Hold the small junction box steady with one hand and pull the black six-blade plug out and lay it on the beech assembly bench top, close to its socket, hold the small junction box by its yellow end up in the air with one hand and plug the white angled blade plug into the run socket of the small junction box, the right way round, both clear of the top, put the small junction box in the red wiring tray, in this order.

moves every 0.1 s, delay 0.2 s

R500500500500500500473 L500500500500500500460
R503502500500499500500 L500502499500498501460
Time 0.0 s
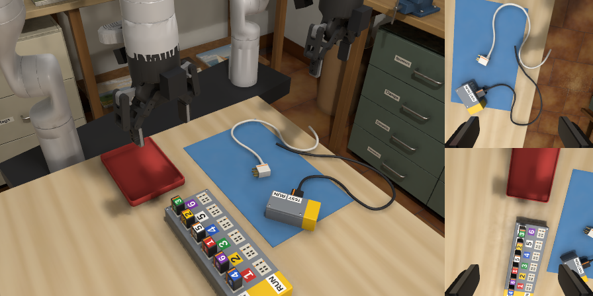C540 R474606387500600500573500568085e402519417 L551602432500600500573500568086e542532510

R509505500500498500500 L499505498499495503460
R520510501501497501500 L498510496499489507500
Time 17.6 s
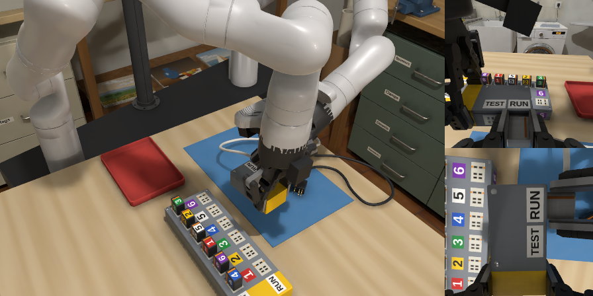C540 R521638380495600507579499562049e449550391 L518634400427537442438500578024e582557509

hold
hold
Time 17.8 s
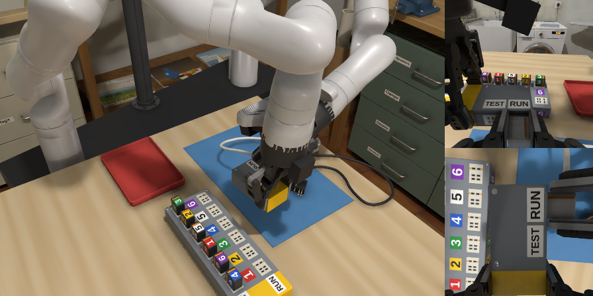C540 R521638381495600507579499562049e449550391 L519634401427537442438500578024e582556509

L503501501500500499516
hold
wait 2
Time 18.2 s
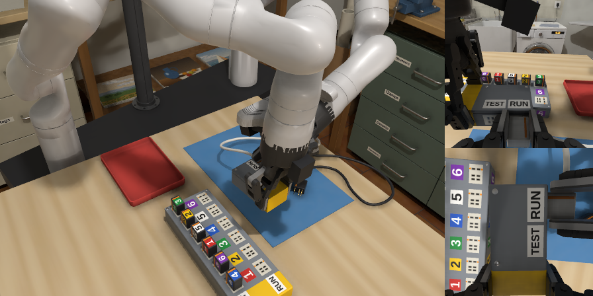C540 R521638381495600507579499562049e449550391 L519634401427537442438500578024e582557509

hold
R500500500500499500500 L500499501
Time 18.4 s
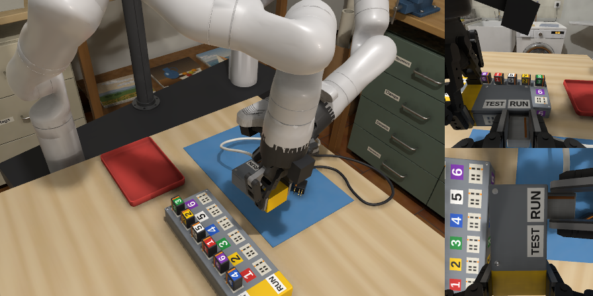C540 R521638380494600507579500562049e449550391 L519634401427537442438500578029e582556509

L500499501
L504496503
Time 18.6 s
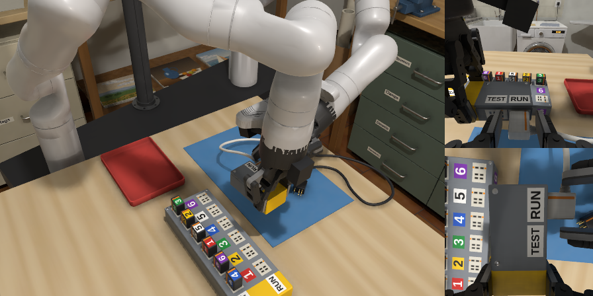C540 R521639380494600507578500562049e449550391 L520634401428538442438500578040e582556510

R499499500 L509492507
R494499502e493498497 L516484513e497485515
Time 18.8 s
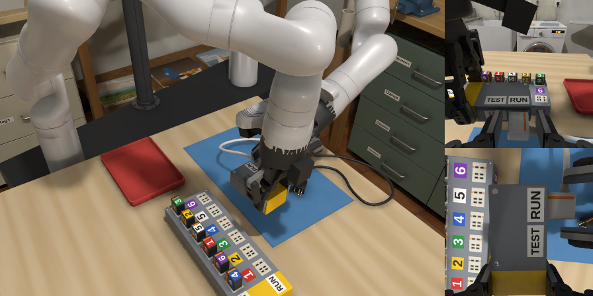C540 R521639380494600507578500563049e449550391 L520634401427538442438500578040e582556510

R488499505 L520477517
R478499511501501500500 L522470518
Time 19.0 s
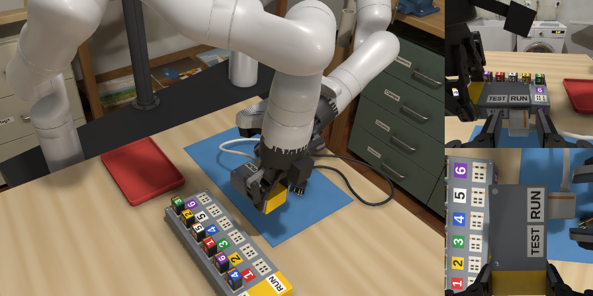C540 R520639380494600507578500562049e448550391 L522631403428538442438500578040e581553513

R468500517501502500500 L520470517
R459500520501502500500 L514476512
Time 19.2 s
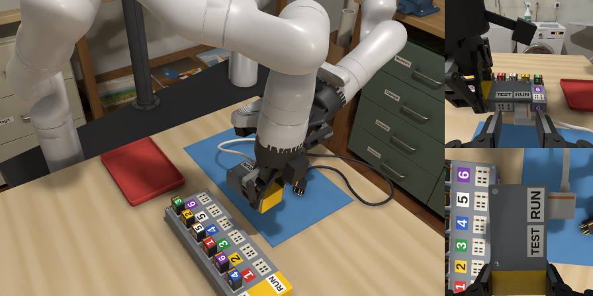C540 R517638381495600507578500562049e444547391 L527625407428538442437500578040e581548519

R454499522501502500500 L509486508
R453499523501502501500 L504494503
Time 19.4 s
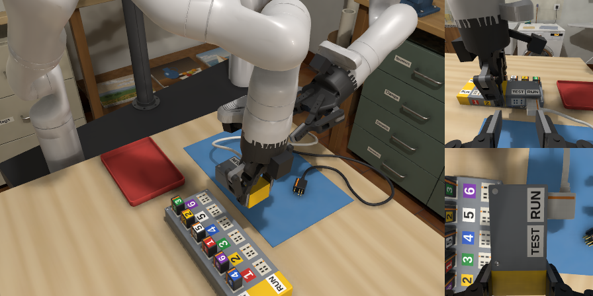C540 R509639386495600507579500561049e435540393 L531619411428538442437501578040e580545523

R453499523501502501500
R453500523501502501500
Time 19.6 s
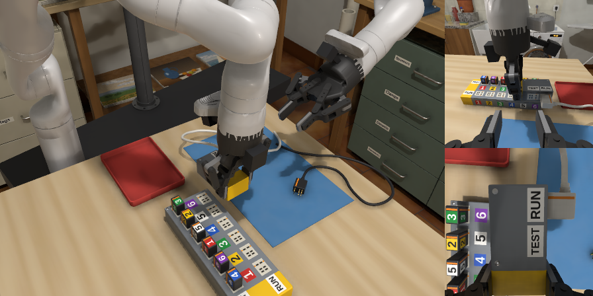C540 R499639391495600507580500559049e426534397 L533617412428538442438500578040e579544524

R452500523502502500500
R453499523501502500500
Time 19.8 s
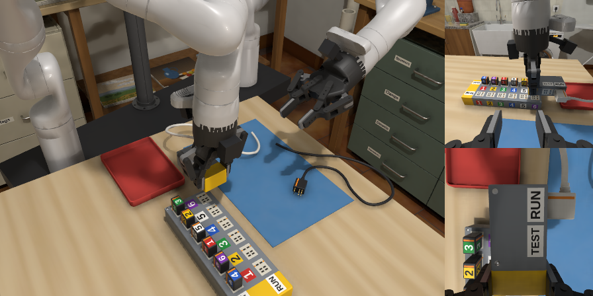C540 R488639396494600507581500558049e418529401 L533616412428538442438500578040e579544524

R453500522501502501500 L500500500
R457503521501502501500
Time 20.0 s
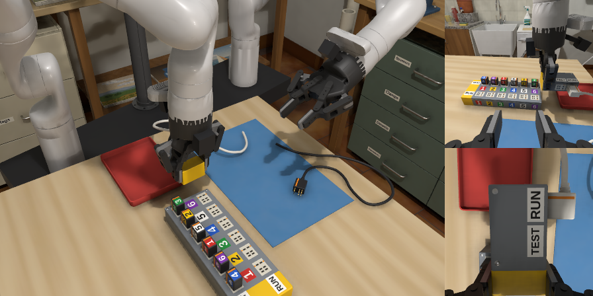C540 R478639401495600508582500557049e410524408 L533616412428538442438500578040e580544524

R462509518
R474517513502501501500
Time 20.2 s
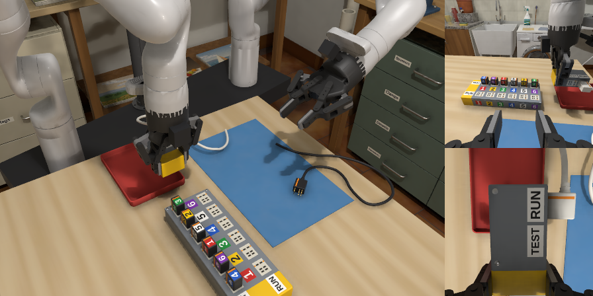C540 R468639406495600507583500555049e404520415 L533616412428538442438500578040e580544524

R485523507
R494521503
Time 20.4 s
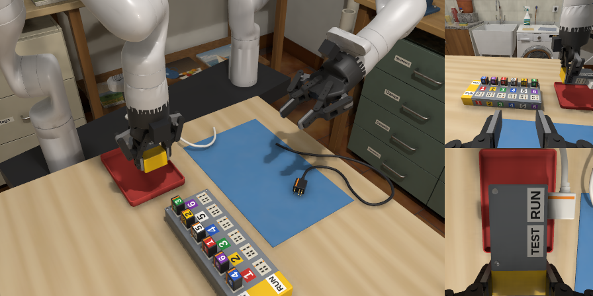C540 R460642410495600508584500555049e401519418 L533616412428538442438500578040e580544524

R498514501500500500500
R501506500
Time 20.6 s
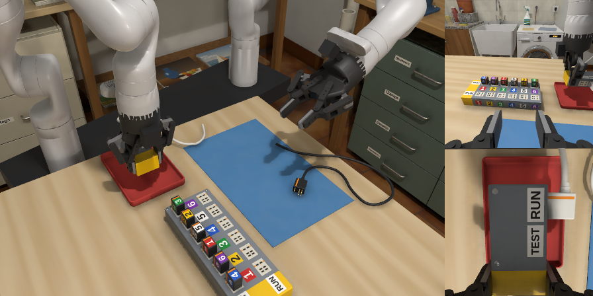C540 R458648411494599509584500554049e402520415 L533616412428538442438500578040e580544524

hold
hold
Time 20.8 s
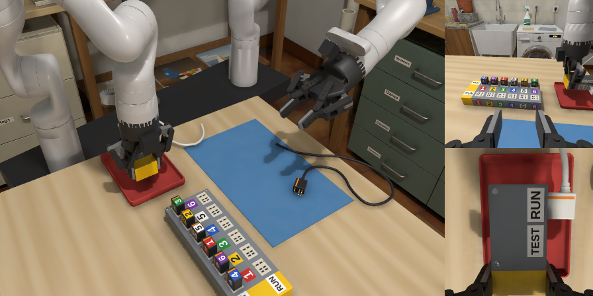C540 R458650411494599509584500554049e403520414 L533616412428538442438500578040e580544524

hold
R500505500
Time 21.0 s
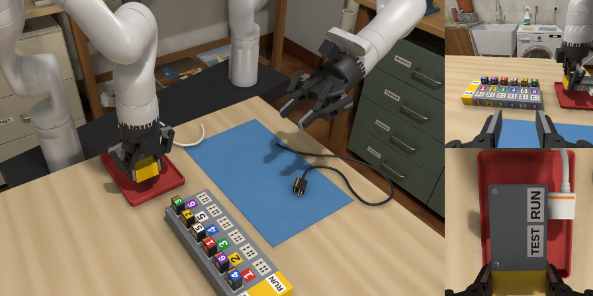C540 R458650411494599509584500554049e403520414 L533616412428538442438500578040e580544524

R499511500
R499514500
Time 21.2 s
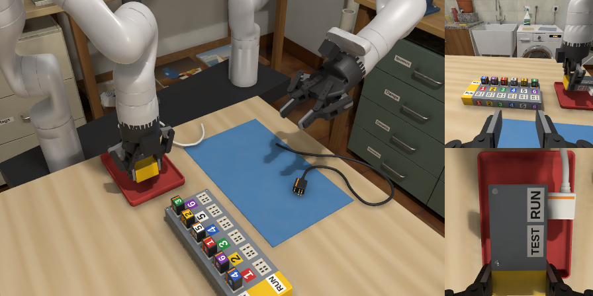C540 R458651411494599509584500554049e403521414 L533616412428538442438500578040e580544524

R500514500
R499514500
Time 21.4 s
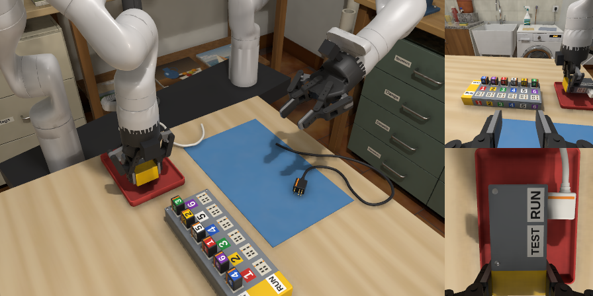C540 R458654411494599509584500554049e405522411 L533616412428538442438500578040e580544524

R499512500500500500517
R500506500
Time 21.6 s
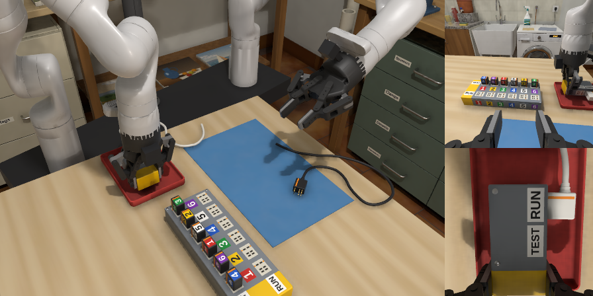C540 R457658411494599509584500554049e406523409 L533616412428538442438500578040e580544524

hold
R500501500
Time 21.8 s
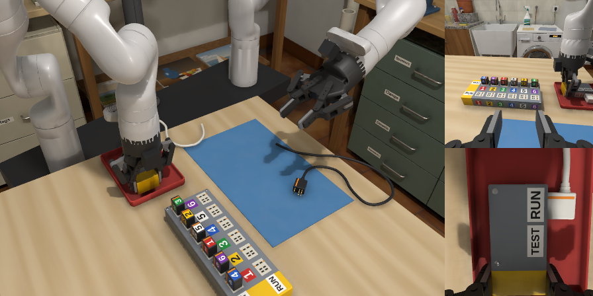C540 R457659411494599509584500554049e407523408 L533616412428538442438500578040e580544524

hold
hold
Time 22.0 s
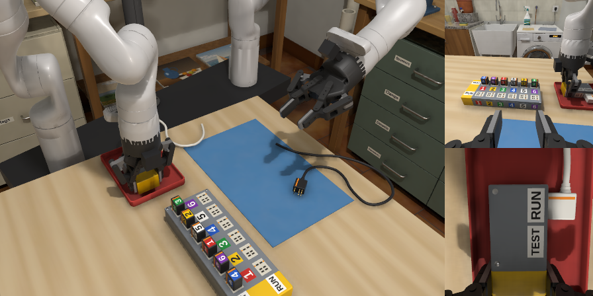C540 R457659411494599509584500554062e407523408 L533616412428538442438500578040e580544524

hold
hold
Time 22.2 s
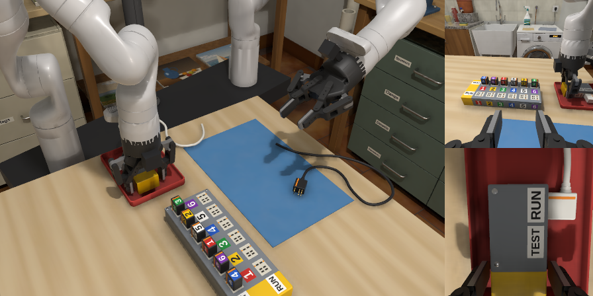C540 R457659411494599509584500554066e407524408 L533616412428538442438500578040e580544524

R500495500
R500488500
R500477500
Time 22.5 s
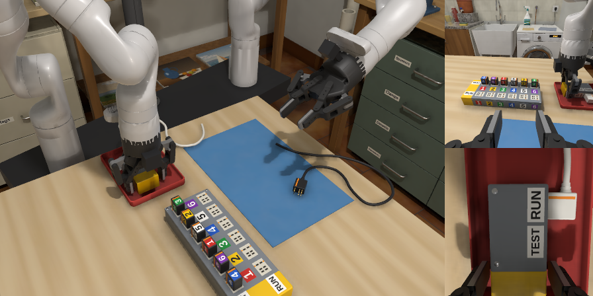C540 R457659411494599509584500554066e407523408 L533616412428538442438500578040e580544524

R500467500
R500458500500500500500
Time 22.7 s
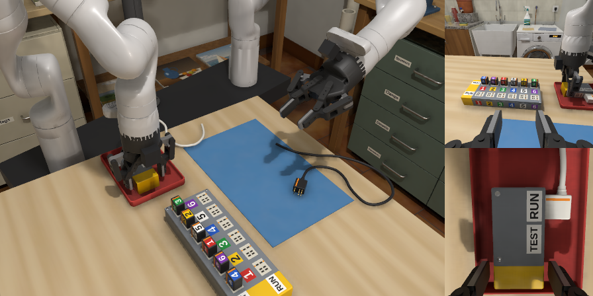C540 R457654411494599509584500554066e404521412 L533616412428538442438500578040e580544524

R500454499
R500457500
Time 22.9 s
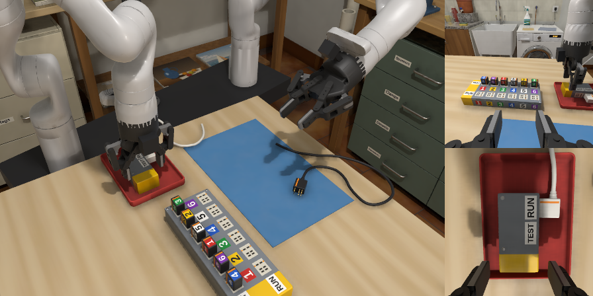C540 R457645411495600508584500554066e400518419 L533616412428538442438500578040e580544524

R500464500
R500474500
